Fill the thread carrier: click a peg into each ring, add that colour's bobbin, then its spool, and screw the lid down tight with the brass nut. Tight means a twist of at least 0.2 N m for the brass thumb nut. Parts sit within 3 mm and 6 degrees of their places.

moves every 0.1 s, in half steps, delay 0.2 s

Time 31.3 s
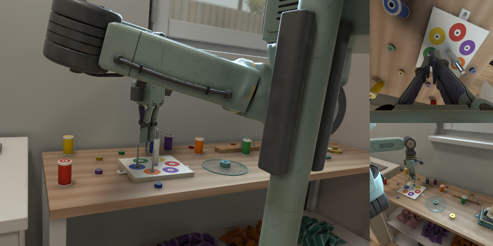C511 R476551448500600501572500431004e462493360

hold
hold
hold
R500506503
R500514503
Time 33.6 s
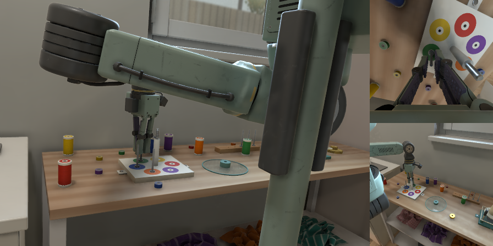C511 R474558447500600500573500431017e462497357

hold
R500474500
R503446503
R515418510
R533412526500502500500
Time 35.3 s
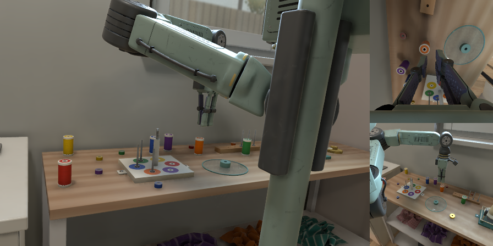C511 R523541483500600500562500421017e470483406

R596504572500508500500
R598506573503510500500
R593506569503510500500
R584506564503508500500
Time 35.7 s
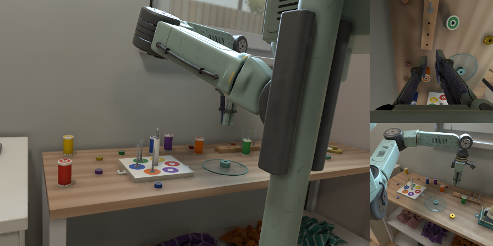C511 R542542498500600499557499418017e482483427

R560514546
R533522526501504498500
R511518509
hold
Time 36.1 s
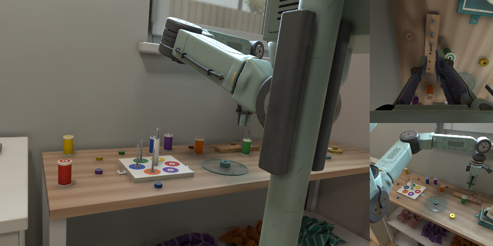C511 R557544509500600500553500415017e496485442

hold
hold
hold
R498514499
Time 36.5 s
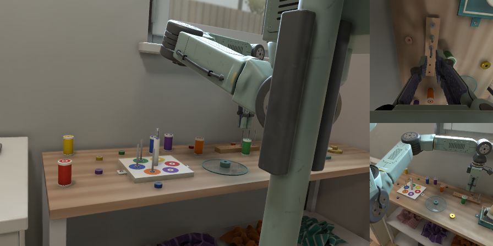C511 R558546510500600500552500415017e497486443

R500528500
R500540500
R500542500
R500540500
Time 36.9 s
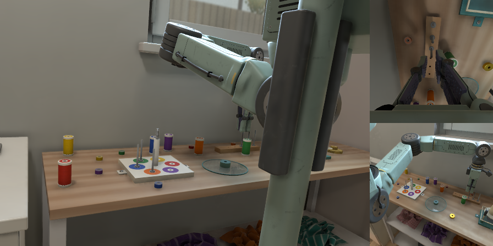C511 R558550510500600500552500415017e497487443

R500532500
R500516500
hold
hold
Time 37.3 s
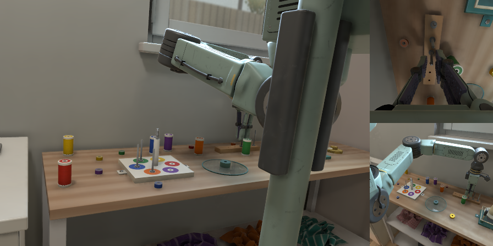C511 R558557510500600500552500415017e496491444

R500500500500500500483
hold
hold
hold
hold
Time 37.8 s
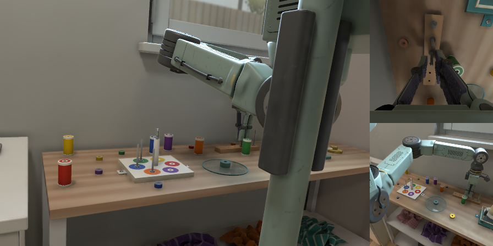C511 R558557510500600500552500415013e496491444

hold
hold
hold
hold
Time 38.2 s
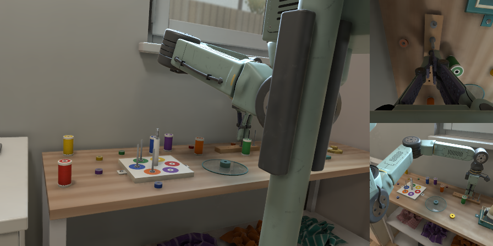C511 R558557510500600500552500415004e496491444

hold
R500480500
R495462496
R481454476500498500500
R461464451499496502500
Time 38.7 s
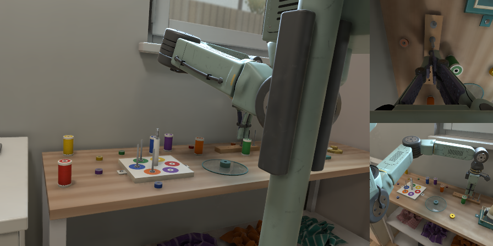C511 R558555510500600500552500415004e496491444

R442480429500494500500
R433494419500494500500
R432502416498494499500
R429504413497494500500
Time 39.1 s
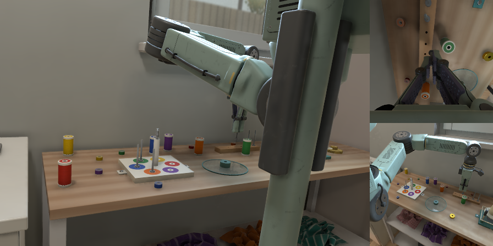C511 R549549499500600501555501416004e489486435

R431504415497496500500e441504412
R428504415497496500500
R429504413497494500500
R429504413497494500500
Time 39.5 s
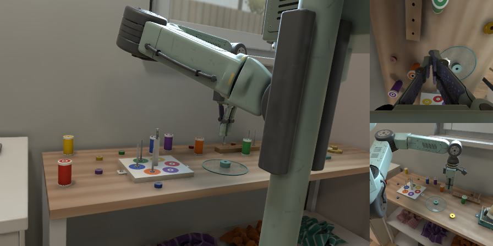C511 R535549482500600501558501418004e475485417

R429504413499494502500
R427504414500494500500
R430504416500494500500
R431504415497494500500
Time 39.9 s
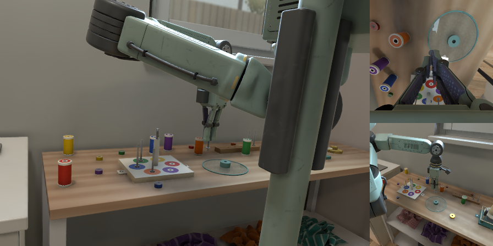C511 R521550464500600501561501421004e466486395

R431504415497494500500
R430504416497494500500
R434504420
R439506427499496502500
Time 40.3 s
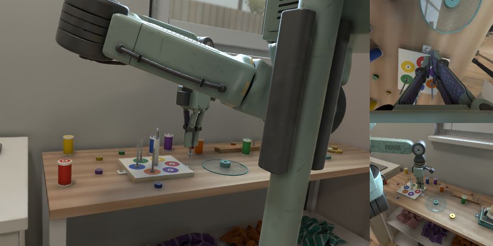C511 R507551446500600501564500424004e462488370

R459514449500496500500
R480522475
R494518492
hold
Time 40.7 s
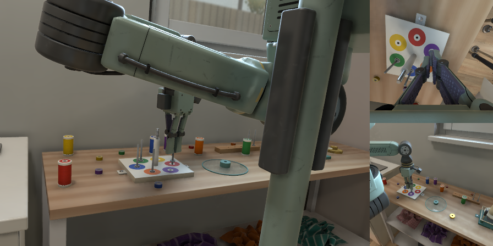C511 R496553434500600501567500425004e465492349

hold
hold
R500506500
R500514500
R500518500
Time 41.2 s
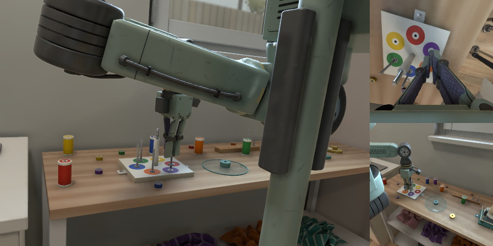C511 R496554433500600500567500425004e465493348

R500518500
R500520500
R500522500
R500522500
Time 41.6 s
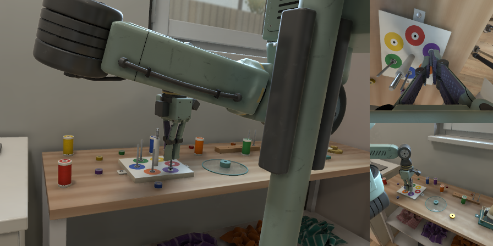C511 R496557433500600500567500425004e465494348

R500516500
hold
hold
R500508500
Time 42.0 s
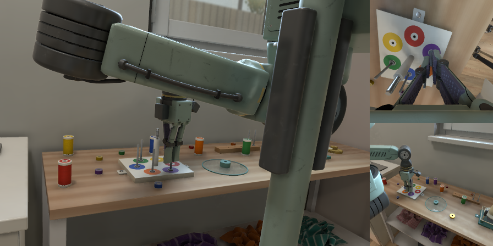C511 R496558433500600501567500425004e465495348

R500502500
R500500500
R500498500
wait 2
R500498500500500500511
hold
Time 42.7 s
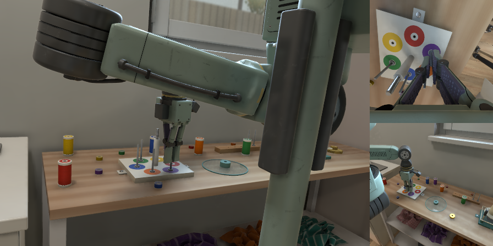C511 R496558433500600500567500425004e465495348

hold
hold
hold
hold
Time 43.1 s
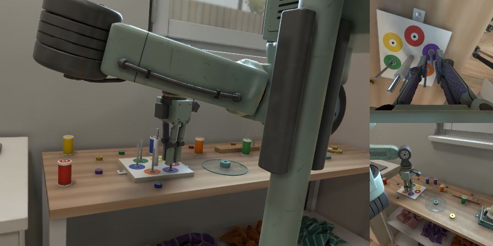C511 R496558433500600500567500425017e465495348

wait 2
R500478500
R502452501
R508424509
R519414521
R539434547499502502500
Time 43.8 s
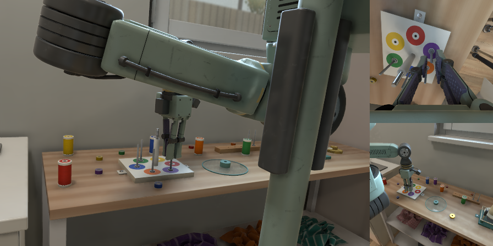C511 R496553433500600500567500425017e465493348

R559464569
R570488584500502500500
R573500586501502498500
R573504584501504498500e500502626
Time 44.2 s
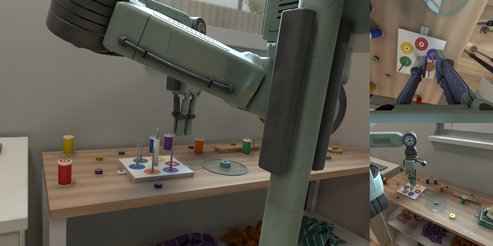C511 R503540442499600500566500425017e465484360

R573504584500504500500e503520632
R572506582e513516624
R573506584501502498500
R573504584
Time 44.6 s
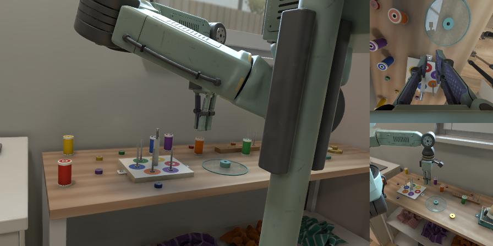C511 R518540459500600499564500423017e465483386

R572506582503502500500
R572504585502504501500
R572504585
R573504586
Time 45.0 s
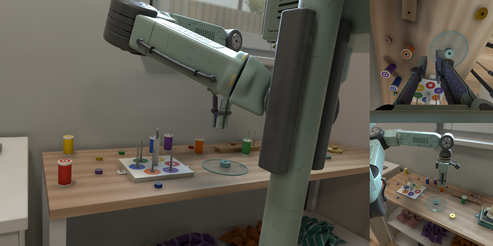C511 R533541476500600499563499423017e472482409

R573506586503502500500
R572506582503504500500
R572506582
R567504581501502498500
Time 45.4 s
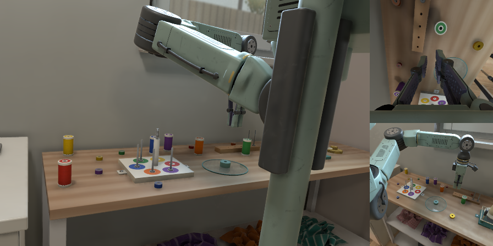C511 R548542493500600499562500421017e485482429

R561506573501502498500
R539514549
R522522527503502500500
R505518510
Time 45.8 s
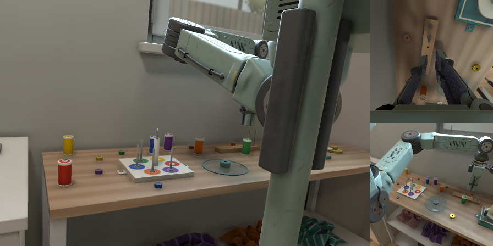C511 R562543509500600499560499420017e500485444

hold
hold
hold
R500512500
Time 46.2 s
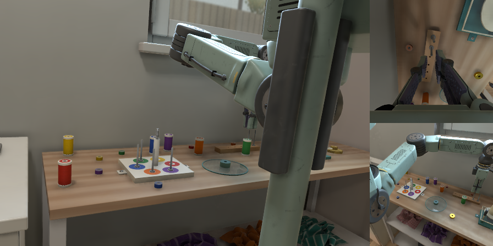C511 R565546513500600500560500420017e503487447

R500528500
R500540500
R500542500
R500538500
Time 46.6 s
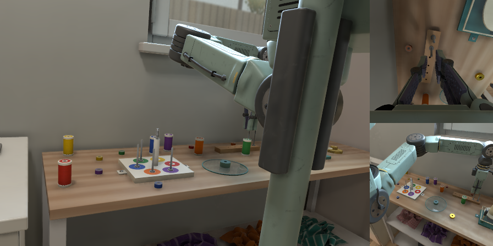C511 R565549513500600500560500420017e502488447

R500528500
R500516500
hold
hold
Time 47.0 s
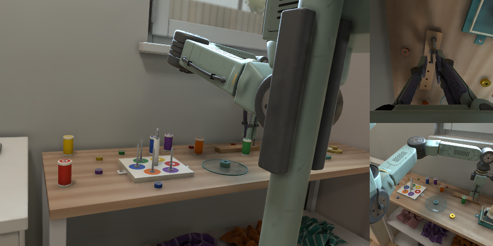C511 R565556513500600500560500420017e502491448

R500500500500500500483
hold
hold
hold
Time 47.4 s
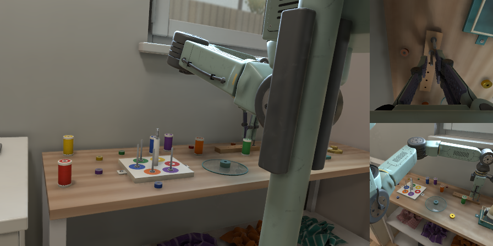C511 R565557513500600500560500420014e502492448

hold
hold
hold
hold
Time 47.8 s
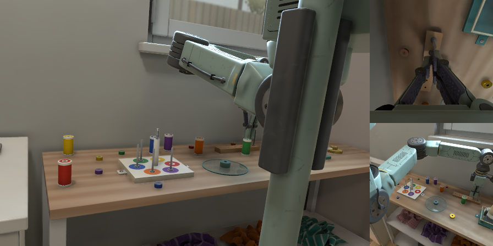C511 R565557513500600500560500420004e502492448

R500482500
R495464496
R474462475500496500500
R448478450500490500500
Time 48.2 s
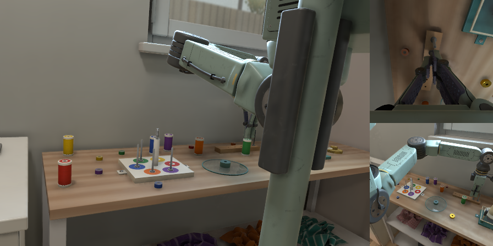C511 R565555513500600500560500420004e502491448

R428490430500486500500
R422498425498486499500
R420500424497486500500
R420502424497486500500
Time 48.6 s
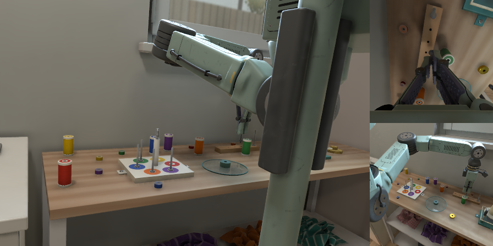C511 R554550502500600501565501424004e492487439

R422500422499486502500
R420500421500488500500
R420502424497488500500
R420502424497486500500
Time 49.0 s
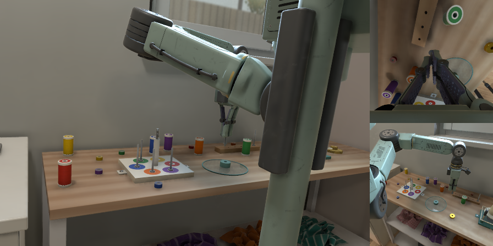C511 R538551487500600501572501431004e478484422

R417502424497486500500
R415500424500486500500
R411500432498486499500
R407502436497486500500
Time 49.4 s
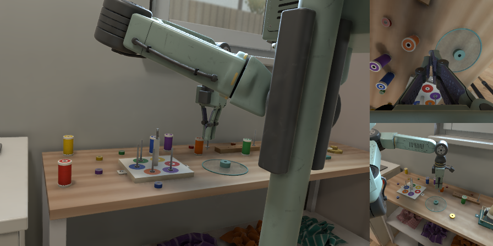C511 R521551471500600501578500438004e468484401

R406500446499486502500
R404500452499486502500
R406500459500486500500
R411504466500488500500
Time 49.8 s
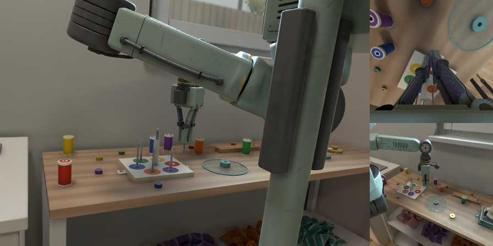C511 R502551459500600500584500446004e463485379

R439514479499492502500
R465522489499496502500
R489518498
hold
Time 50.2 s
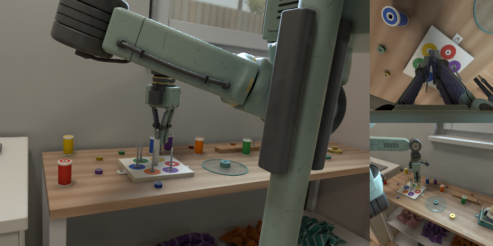C511 R487553453501600500588499452004e463487366

hold
hold
R499506502
R499512502
R500518500
